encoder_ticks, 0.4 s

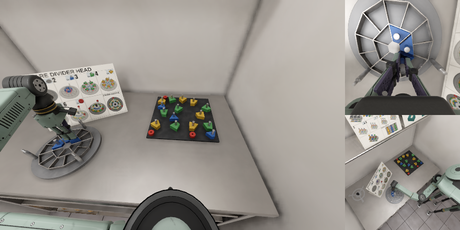R joints -93 102 85 80 81 98 88, 579 467 76, -3 3 -100, 97 25 -2, 11. Torso joints 593. Base. Camera 239 -2 507, 73 -2 -68, -2 -100 0
992,3208,3011,2953,2969,3168,3047,11,593,0,0,2048

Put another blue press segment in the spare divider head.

988,3201,3016,2962,2976,3158,3043,6,593,0,0,2048
